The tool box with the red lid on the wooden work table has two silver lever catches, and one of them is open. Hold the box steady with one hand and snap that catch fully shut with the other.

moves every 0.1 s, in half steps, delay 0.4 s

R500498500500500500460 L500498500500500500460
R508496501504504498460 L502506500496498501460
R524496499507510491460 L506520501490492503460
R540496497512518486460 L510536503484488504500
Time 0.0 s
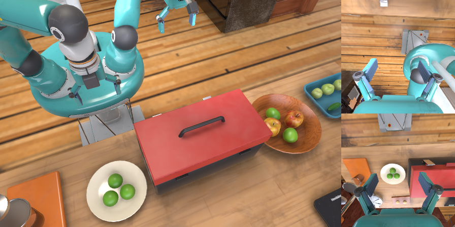C556 R449628348500600500593500538096e386582381 L504618414500600500407500463096e471577475

R552496497516524482460 L514548500480486505460
R556496497518526480460 L516552498478484505460
R558494497520526479500 L516552498478482505460
R558496497519526477500 L516552498478482505460
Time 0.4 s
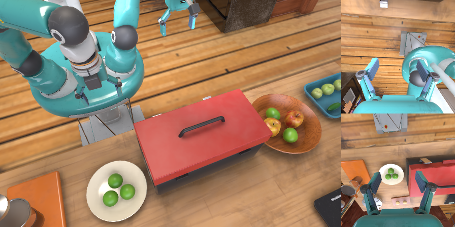C556 R452627348505600504594494532077e387583380 L505621414498600495409496459085e469577476

R560498496517526478500 L518552498476484505463
R558498495518526480500 L518550498476484505500
R558498495519526477500 L518550496479484507500
R558498495519526477500 L519552493479484507500
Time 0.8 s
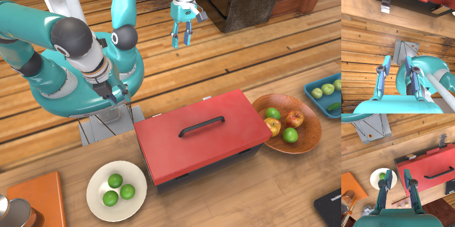C556 R465627347521597515597477511030e393588376 L508633413496598479415485449029e462576478

R558500495518526480500 L519552491478482505500
R558502497518526480500 L519550491478482505500
R558502497519526477500 L519550491478484505500
R558504495519526477500 L519550490478484505500
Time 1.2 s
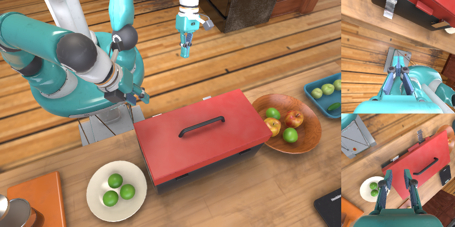C556 R478627346540589522592462488030e396592372 L512645412494592462423472443000e457575474

R558506495518526480500 L521550487478482505500
R556508495518526480500 L523548487478482505500
R556510495517526478500 L522548485476484505500
R554512495517528478500 L522546481476484505500
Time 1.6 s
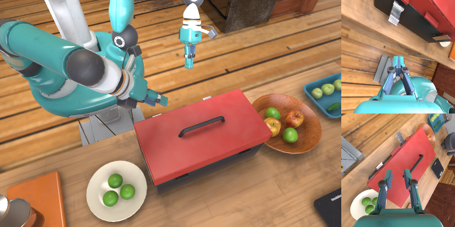C556 R491628345558578525580452464030e398595370 L517657410497584446432458439000e460573468

R554516495519528477500 L523544479479482507500
R552518495519526477500 L525542477479482507500
R550522496518526480500 L525542473478484505500
R542522497514522482500 L521534475480486505500
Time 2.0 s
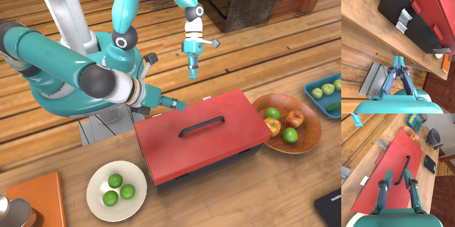C556 R504630343574564521562447442030e399596369 L521669406501573432442445440000e471574463

R530518498512516486500 L518524482484488502500
R516510498507510491500 L511512489490492501500
hold
hold
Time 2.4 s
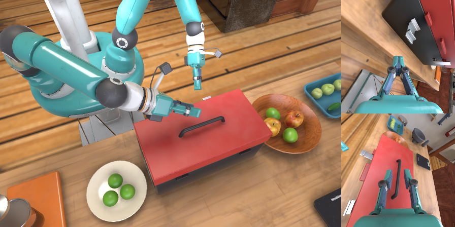C556 R515635342586549513540449424030e402598369 L527679401507562422453433443000e487580460

R498496502500500500500
hold
R500498502
L498494500
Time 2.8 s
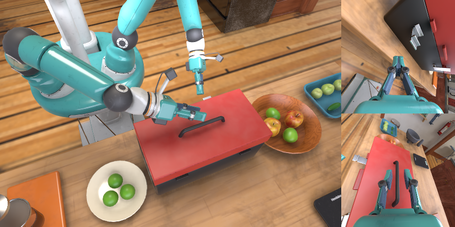C556 R518638342590544509533450420030e403599369 L529682398510557419457429445000e494584459

hold
hold
L500498500
hold
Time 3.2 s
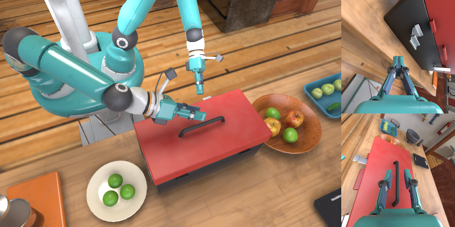C556 R518638342590544509533450420030e403599369 L529682398510557419457429445000e494584459

R502502498 L502498498
R509522491 L504498485
R516540484 L507498473
R520544483 L510496468
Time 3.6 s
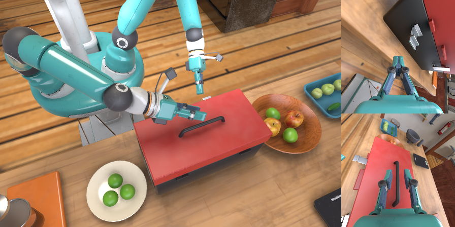C556 R518638342590544509533450420030e403599369 L529681398510557419457429445000e493583459

R517532488500502500470 L512492468
R507516495 L511490474498500498500
R502504500 L508486481494500499500
R502504500 L504472487488500500500
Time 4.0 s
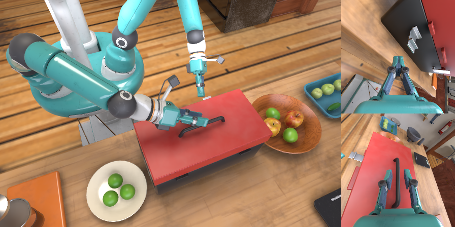C556 R521644339589544510533450420030e406603367 L530681394510557419457429445000e495584458

R502506500 L503460492484500498500
R500512500 L505456491477500497500
R500518500500500500500 L506456487473500497500
L509456479473500495500
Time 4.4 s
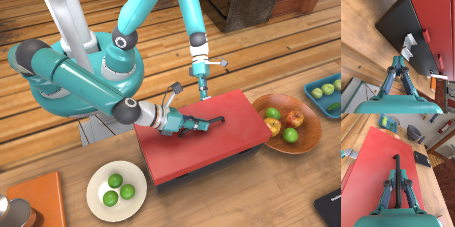C556 R522648338590544509532450420012e408606366 L532679389510555417456428447000e496584456

L512460470475500495500
R501518504 L515470462480500499500
R501518510 L515480460484500500500
R500518516 L509488463492500499500
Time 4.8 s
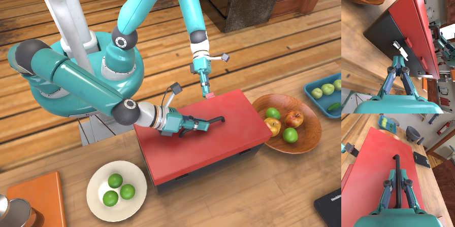C556 R522648338590542509531449420012e408607366 L533670386511539409455420460000e495584457

R501518524 L500494470
R502518530 L497494474
hold
hold
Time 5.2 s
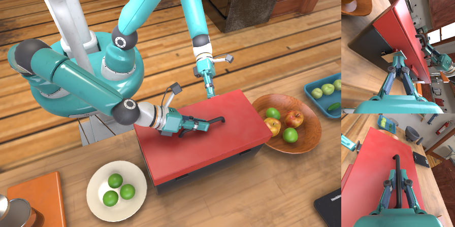C556 R522648338591541507530449420012e408606366 L536664379512527404454416471000e499586455

R505518536 L495496480
R505518540 L495496478
R505518542 L495496474
R506518544
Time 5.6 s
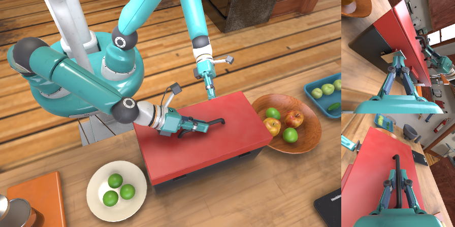C556 R522648337591541504527448419012e407605366 L536664378513527405454416470000e499586454

hold
hold
hold
R509518523 L494496501
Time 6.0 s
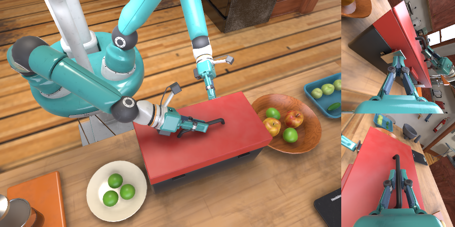C556 R521648337591541503527448419012e407604367 L536664377514526405454416470000e499586454

R509518509503486506518 L495496521
R508512503 L494494535
R504506501 L492490547500502500540
R502500502 L485484558500500500540
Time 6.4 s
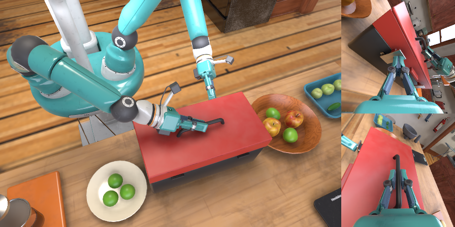C556 R521648338591542504527448419012e407604367 L536664377514526404454416470000e499586454

R501494504 L483480569500500500540
R493488511 L481480569500502500540
R487476512500500500500 L484482561500502500540
R479466513 L488486546500500500540
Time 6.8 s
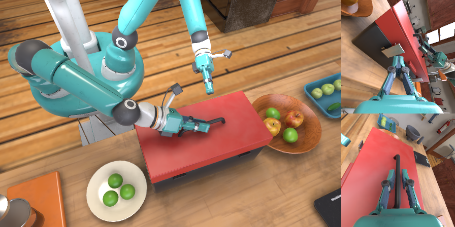C556 R523648337590543508531450419023e408607366 L534662385512526404453416472000e496585457

R476454515500500500540 L492490531500500500540
R473440510500500500540 L494494515500500500540
R472428502500500500540 L499498504500500500529
R471424498500500500540
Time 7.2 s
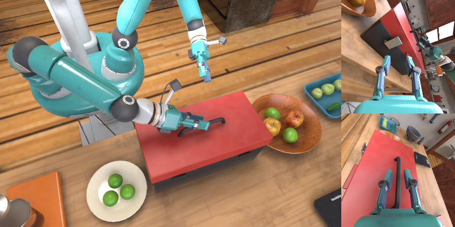C556 R521645339590543509532450420030e407605367 L531658399512526404453416472046e489581461

R473426497500500500540
R480438501500498502540
R484454500500498502530
R492474499500500500500
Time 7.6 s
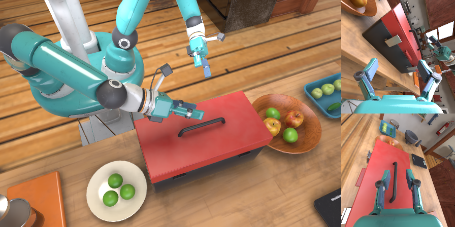C556 R515631340590543509532450420046e401597369 L530658402512526404453416472096e487580462

hold
hold
hold
hold
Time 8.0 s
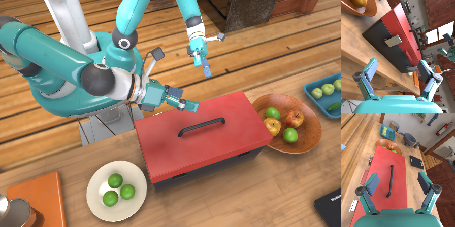C556 R510619340589544509533450420096e397593371 L530658402512526404453416472096e487580462

L500498502
R500496502
hold
hold
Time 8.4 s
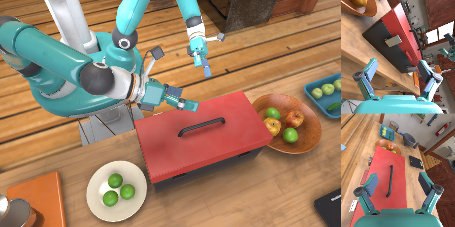C556 R510619340590544509532450420096e396593371 L530658402512526404453416472096e487580462

hold
hold
hold
hold
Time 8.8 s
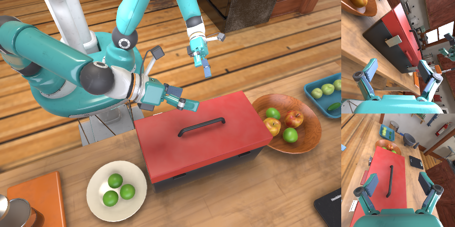C556 R511619340590544509532450420096e396593371 L530658402512526404453416472096e487580462

hold
hold
hold
hold
